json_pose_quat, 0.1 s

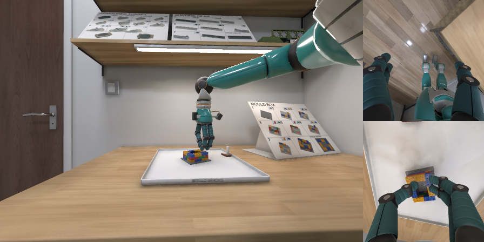R 439 -477 64, 6 -4 -100, -88 47 -8, 21, tips 0 -19 146, 12 19 147, -12 19 147. L 470 156 219, 0 0 -100, 0 -100 0, 126, tips 0 75 145, 12 -74 147, -12 -74 147. Base. Head -46 0. Camera 158 -65 161, 70 -72 0, -72 -70 0
{"right": {"position": [0.439, -0.477, 0.064], "rotation": [0.017, -0.513, 0.858, -0.036], "gripper": 0.021, "thumb": [0.000, -0.019, 0.146], "index": [0.012, 0.019, 0.147], "middle": [-0.012, 0.019, 0.147]}, "left": {"position": [0.470, 0.156, 0.219], "rotation": [0.000, 1.000, 0.000, 0.000], "gripper": 0.126, "thumb": [0.000, 0.075, 0.145], "index": [0.012, -0.074, 0.147], "middle": [-0.012, -0.074, 0.147]}, "base": [0.000, 0.000, 0.000], "head": [-0.800, -0.001]}

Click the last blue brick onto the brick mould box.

{"right": {"position": [0.442, -0.480, 0.063], "rotation": [0.025, -0.443, 0.895, -0.047], "index": [0.012, 0.018, 0.147]}, "head": [-0.798, -0.001]}
